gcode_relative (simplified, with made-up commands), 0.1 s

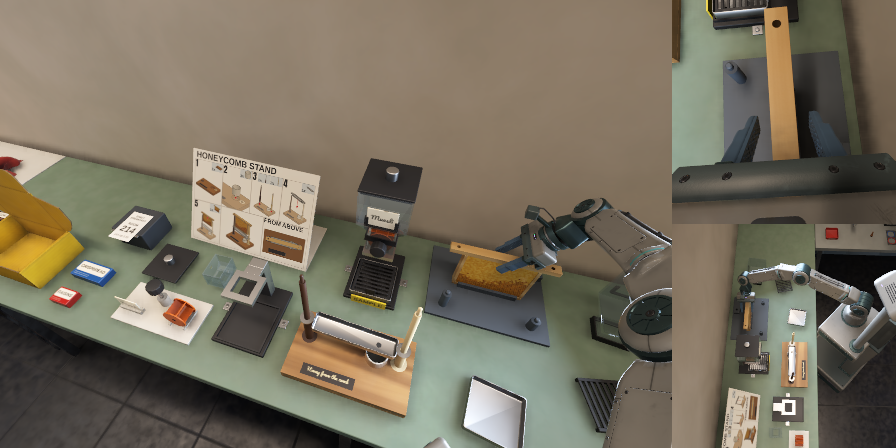R 592 429 950, -35 39 -85, 74 67 0, 55. Base. Head 60 47. Camera -36 219 1617, 35 59 -73, 86 -51 0

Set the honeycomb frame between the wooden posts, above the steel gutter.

G91 G1 X0.0 Y0.0 Z0.0 A0.0 B0.0 C0.0 S14.7
